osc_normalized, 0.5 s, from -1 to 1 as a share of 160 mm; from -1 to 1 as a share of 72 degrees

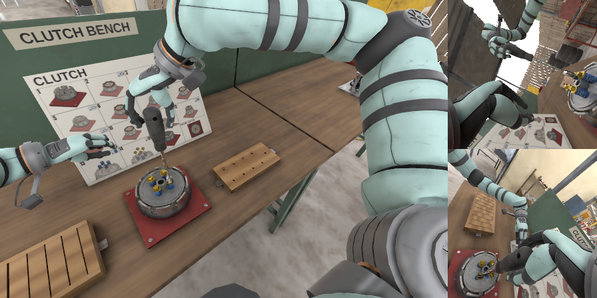R 442 -79 313, 0 0 -100, 53 84 0, 45, tips 12 11 105, 20 68 105, 6 68 105. L 539 31 196, 32 -65 -69, 10 75 -65, 5, tips 13 -27 105, 13 -52 106, 6 -37 62. Base. Head -29 41. Camera 118 -41 551, 60 -37 -71, -48 -87 5

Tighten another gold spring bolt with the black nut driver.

[-0.001, 0.004, 0.013, -0.002, -0.003, 0.166, -0.10, 0.000, 0.000, 0.000, 0.000, 0.000, 0.000, 0.000, 0.000, 0.000, 0.000, 0.000, 0.000, 0.000, 0.000, 0.000, 0.88, 0.000, 0.000, 0.000, 0.000, 0.000, 0.000, 0.000, 0.000, 0.000, 0.000, 0.000, 0.000, 0.000, 0.000]
